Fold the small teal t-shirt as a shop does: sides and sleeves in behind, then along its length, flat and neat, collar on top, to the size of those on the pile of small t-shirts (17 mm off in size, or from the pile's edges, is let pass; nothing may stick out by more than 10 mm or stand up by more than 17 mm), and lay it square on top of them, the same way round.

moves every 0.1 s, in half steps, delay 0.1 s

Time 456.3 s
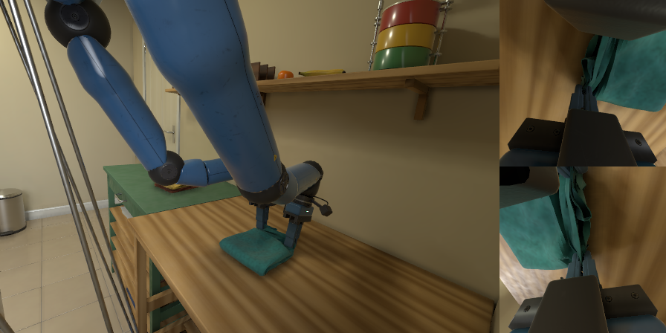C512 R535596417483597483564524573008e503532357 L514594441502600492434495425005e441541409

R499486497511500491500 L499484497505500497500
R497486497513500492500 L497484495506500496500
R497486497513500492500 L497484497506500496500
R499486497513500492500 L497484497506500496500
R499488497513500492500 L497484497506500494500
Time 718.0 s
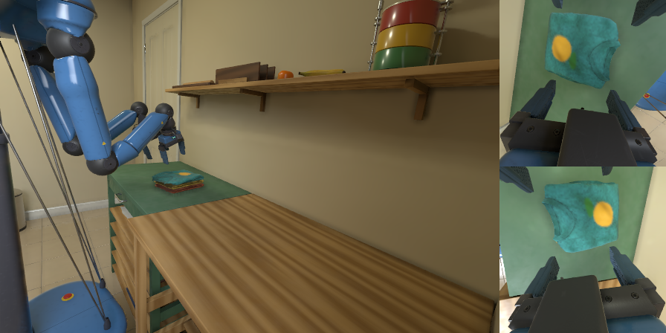C512 R408558530508592538552464578094e370551452 L382558548531593522448536422094e301549513

hold
R502496494 L494494498501500498500
R502490488503500499500 L489490496503502497500
R503488484505500497500 L485488493505502497500
R504486482505500497500 L482486492504500495500
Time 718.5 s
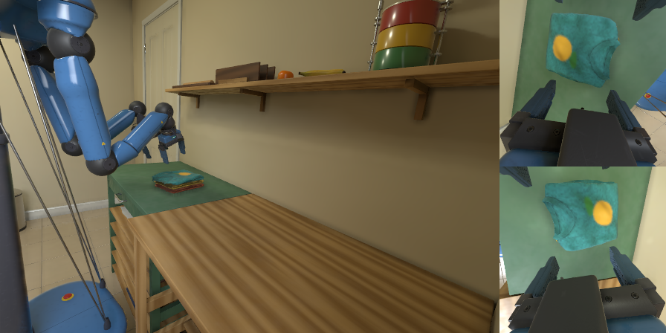C512 R409557528509592539551462577094e370551451 L380557547533592523448538423094e299549512

R504484480505500497500 L480484491504500495500
R504482480508498496500 L479484493506500496500
R507482479508498496500 L477482493506500496500
R507482477508500496500 L475480492506500496500
R506482477508500496500 L476482490506502496500
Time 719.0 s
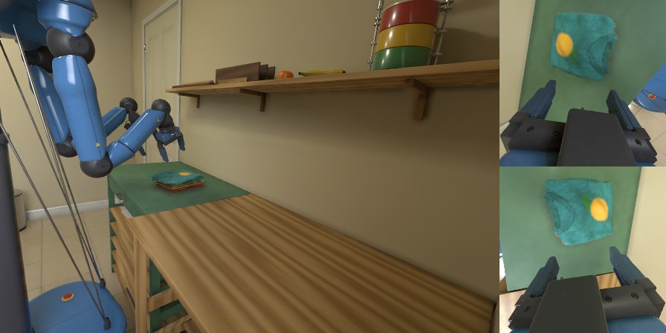C512 R411552522511588545550455574094e368552446 L374552545537589528450544425094e294551510

R504480476507500498500 L476482490506502494500
R505480478505500497500 L476482490506500494500
R505484478506500496500 L478482491506500496500
R506486481505500497500 L479484493503500497500
R506486483505500497500 L481486494503500497500
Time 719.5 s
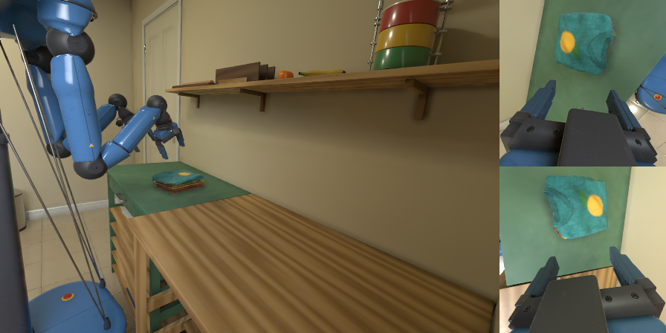C512 R412547516514585551548450572094e366552443 L367547542542585532452550428094e287552508

R505486485505498497500 L485488495503500497500
R502490488 L487490496503500497500
R502494494503500499500
R501498498
L500500500
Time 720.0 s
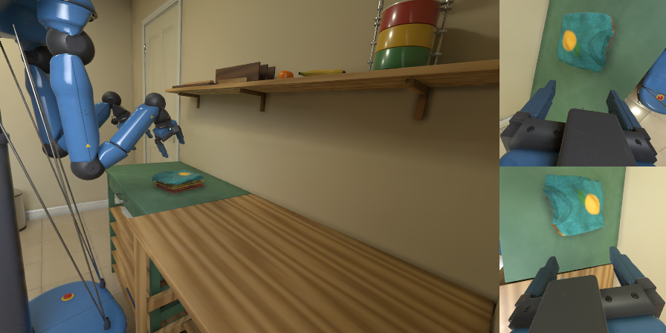C512 R413545514515583553547447570094e365552441 L365545541543584534453553429094e285552507

hold
hold
hold
hold
hold
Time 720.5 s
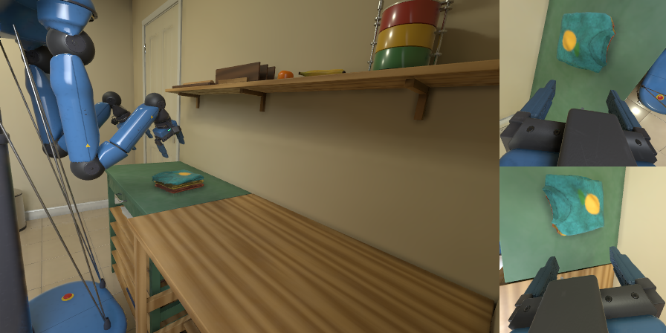C512 R413545514515583553547447570094e365552441 L365545541543584534453553429094e285552507

hold
hold
hold
hold
hold
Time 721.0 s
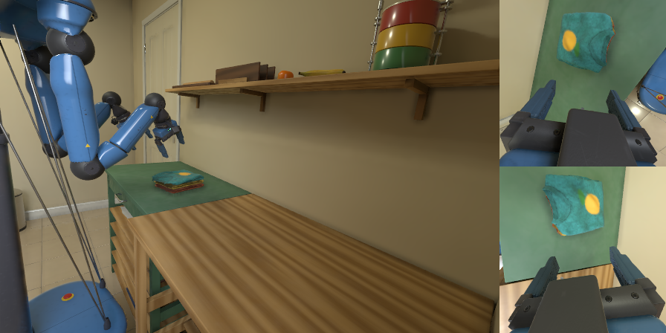C512 R413545514515583553547447570094e365552441 L365545541543584534453553429094e285552507

done
